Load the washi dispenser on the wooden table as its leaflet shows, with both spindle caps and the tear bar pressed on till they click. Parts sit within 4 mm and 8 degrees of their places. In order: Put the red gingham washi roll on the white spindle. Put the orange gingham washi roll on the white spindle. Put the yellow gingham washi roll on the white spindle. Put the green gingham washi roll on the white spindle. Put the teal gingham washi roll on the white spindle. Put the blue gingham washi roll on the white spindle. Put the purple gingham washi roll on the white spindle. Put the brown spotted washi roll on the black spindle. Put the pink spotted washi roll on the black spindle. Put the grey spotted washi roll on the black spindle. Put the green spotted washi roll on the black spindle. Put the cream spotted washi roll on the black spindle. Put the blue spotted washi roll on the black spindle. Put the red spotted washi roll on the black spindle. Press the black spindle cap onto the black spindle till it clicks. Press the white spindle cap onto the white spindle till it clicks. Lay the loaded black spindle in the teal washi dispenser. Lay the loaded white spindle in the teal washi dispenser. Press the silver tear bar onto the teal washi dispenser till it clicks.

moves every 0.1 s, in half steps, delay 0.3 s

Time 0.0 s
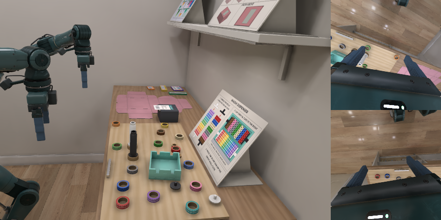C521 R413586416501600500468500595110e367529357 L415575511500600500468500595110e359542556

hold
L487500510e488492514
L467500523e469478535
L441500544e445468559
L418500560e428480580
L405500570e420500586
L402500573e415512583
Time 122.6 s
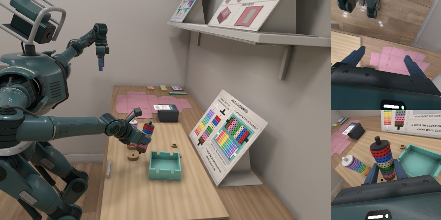C521 R489614468555556562570511429042e407567382 L413575600500600500485500599110e361555642

R527490479494568538500
R525492480500570538500
R523494481505570539500
R523496484511568540500
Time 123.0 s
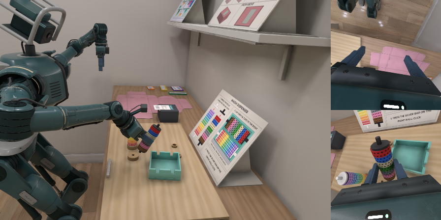C521 R494613464560572535534517407042e416562387 L413575600500600500485500599110e361555642

R524496486517566538500
R523500487523564533500
R524504489527566527500
R527506492529564523500
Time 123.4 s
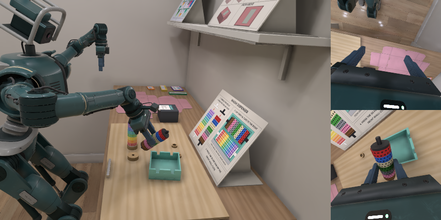C521 R499611461547587512477525406042e427558396 L413575600500600500485500599110e361555642

R529508492533564519500e514504514
R529512492536564513500e502504503
R531516494536562507500
R531522494535558503500
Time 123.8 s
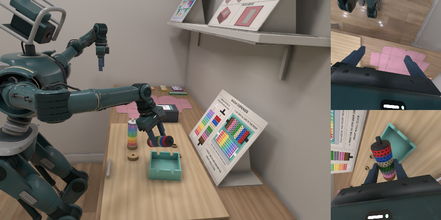C521 R504612458534593512432533435042e431559400 L413575600500600500485500599110e361555642

R532528492534554498500
R529534492529544495500
R527534492515524496500
R519528492
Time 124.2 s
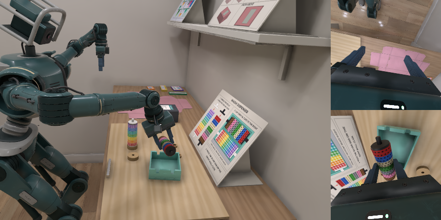C521 R511617457537590521411541482042e431562399 L413575600500600500485500599110e361556642

R509514498
hold
hold
R500498500
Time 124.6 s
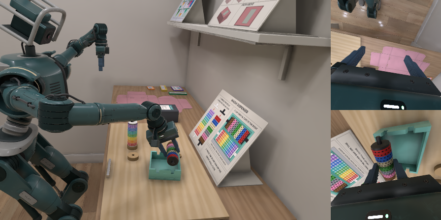C521 R516623455543587524410544500042e431565400 L413575600500600500485500599110e361556642

hold
hold
hold
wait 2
R499506496e500492500 Le494492502
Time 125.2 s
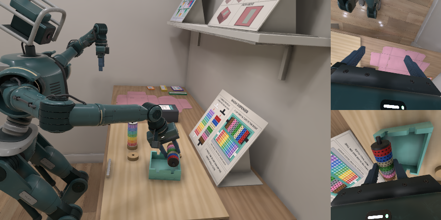C521 R516623455543587524410544500042e431565400 L413575600500600500485500599110e361556642

R498512494498500501500e499494498
R499514496
R500514500
R500508503
R498506504499502498500
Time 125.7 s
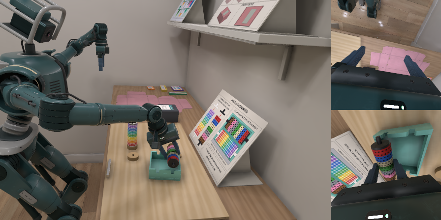C521 R516625455542588523410543500042e432565400 L413575600500600500485500599110e360554642

R499504506
R501504504500500500500
R501506502
R500506497
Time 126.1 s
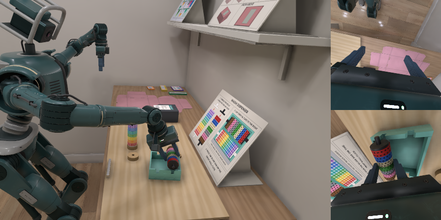C521 R516627455543588522410544500042e432565400 L413575600500600500485500599110e360554642

R500504497
R499502498
hold
hold
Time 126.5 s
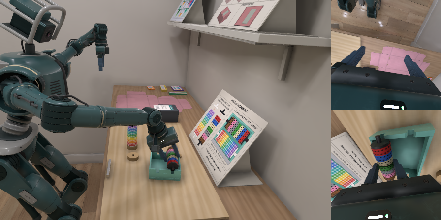C521 R516628455543588522410544500042e432566401 L413575600500600500485500599110e360554642

R499508498
R500516497
R500518497
R500516500
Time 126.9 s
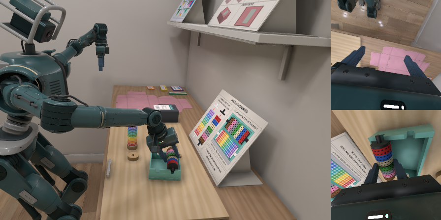C521 R516628455543588522410544500042e432566400 L413575600500600500485500599110e360554642

R499510498
R499504498500500500514
R500500500500500500505
hold
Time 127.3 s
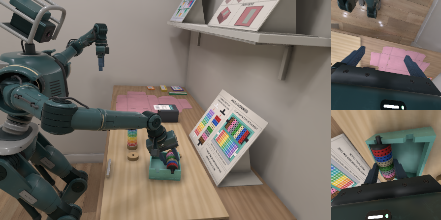C521 R516632455543588522410544500042e432567401 L413575600500600500485500599110e360554642

R500500500
hold
hold
hold
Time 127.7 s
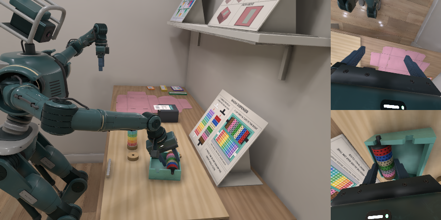C521 R516632455543588522410544500047e432567401 L413575600500600500485500599110e360554642

hold
R490478500
R477458503501500502517
R461452515504498502500
R446460535508490507500
R430472556525472521500
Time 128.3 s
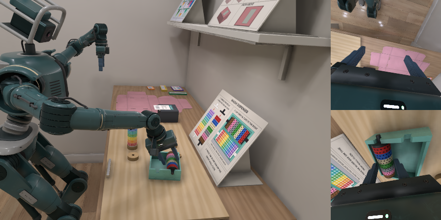C521 R514628455543588523410544500052e431566399 L413575600500600500485500599110e360554642

R418480573544452539500
R414484576551446551500
R418482573552448553500
R415490573547456552500
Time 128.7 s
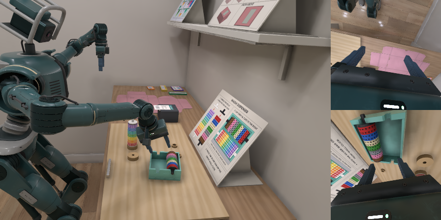C521 R499621466522587545405530488064e428566396 L413575600500600500485500599110e360554642

R417504569539466549500
R437516553524480530500
R462522533
R482514516
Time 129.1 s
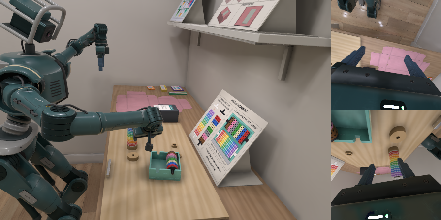C521 R481620482473566571407503463064e433574402 L413575600500600500485500599110e360554642

hold
hold
hold
hold
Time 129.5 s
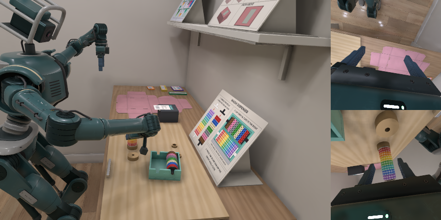C521 R476623486468561572409500460064e434577402 L413575600500600500485500599110e360554642

R494506512
R490512526
R485514532
R486510531500500500492
R487506528e506498508
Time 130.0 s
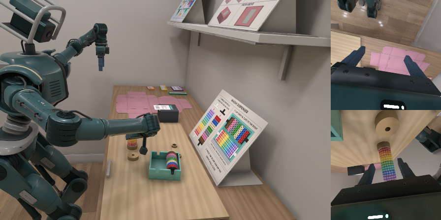C521 R475624489468562572408500460064e434577403 L413575600500600500485500599110e360554642

R490504523e505496506
R494502512e502498503
R498500504e500500500
Re500500500
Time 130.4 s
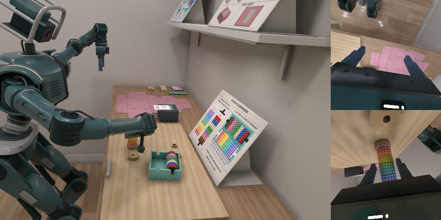C521 R472626495468562572408500460056e436577405 L413575600500600500485500599110e360554642

R500500500500500500477
R500500500
hold
hold
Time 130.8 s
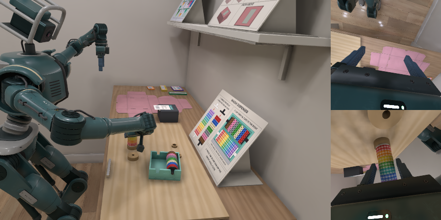C521 R472626496468562572408500460052e436577405 L413575600500600500485500599110e360554642

hold
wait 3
R500478500
R502458496497496500500
R511458478489478493500
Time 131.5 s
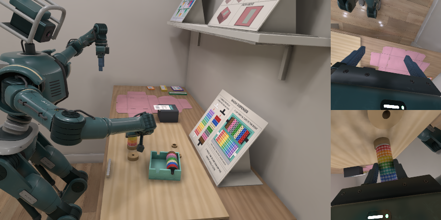C521 R472626496468562572408500460042e436577405 L413575600500600500485500599110e360554642

R522468460483458485500
R527476450476442476500
R529484449472430468500
R528486452476426463500
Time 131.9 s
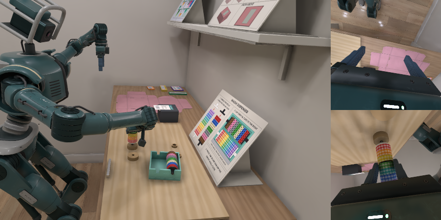C521 R473618492463566565413501450042e438572408 L413575600500600500485500599110e360554642

R530486454480426459500
R529488456486426457500e509464521
R530488461492426455500e497464502
R531490465500426454500
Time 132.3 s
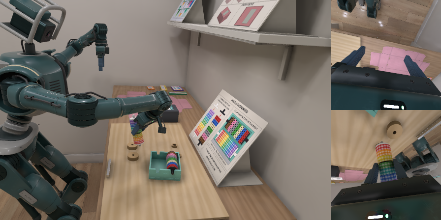C521 R479615482458585531449506414042e444565418 L413576600500600500485500599110e360554642

R532490467506428457500
R534492468513428459500
R532494472519430459500
R530498474524430463500
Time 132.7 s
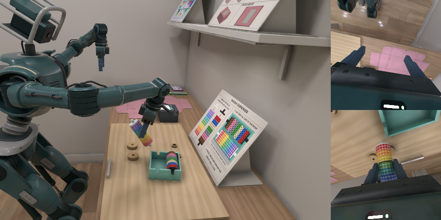C521 R486612474479597508505510401042e443560416 L413576600500600500484500599110e360555642

R529500475529432469500
R528506478534432473500
R525508477537432476500
R523514477541432480500
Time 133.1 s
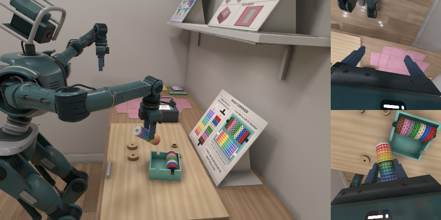C521 R493611467501598518558514420042e436563405 L413575600500600500485500599110e360555642

R521520475541432488500
R521526475541438493500
R517532476536446497500
R515534478522466498500
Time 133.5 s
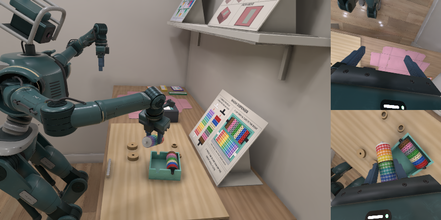C521 R498614462500589547591519463042e432571401 L413575600500600500485500599110e360555642

R515530480
R508516488
R502506496
hold
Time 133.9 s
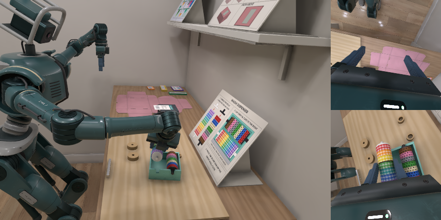C521 R502621457484577562598521499042e437578407 L413575600500600500485500599110e360555642

hold
hold
hold
hold
R499508498500498500500
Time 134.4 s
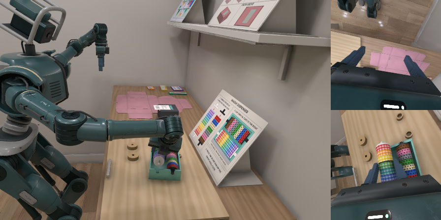C521 R502622456485577562598521499042e437578407 L413575600500600500485500599110e360555642

R496516498
R496518498e499500498
R499514498
R500508503
R499506506
R501504507
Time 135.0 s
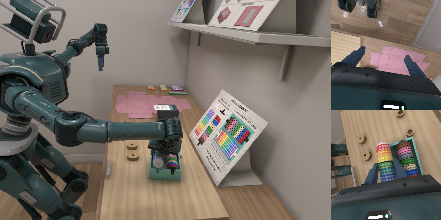C521 R502625456484577561598521499042e437578407 L413575600500600500485500599110e360555642

R499506506
R500506500
R500506497
R500504497
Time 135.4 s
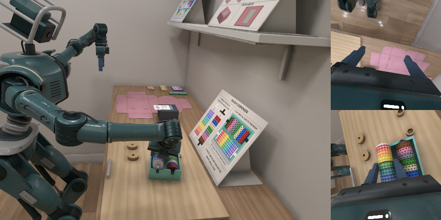C521 R502627457484577561598521499042e437579407 L413575600500600500485500599110e360555642

hold
hold
R500508497
R500516497
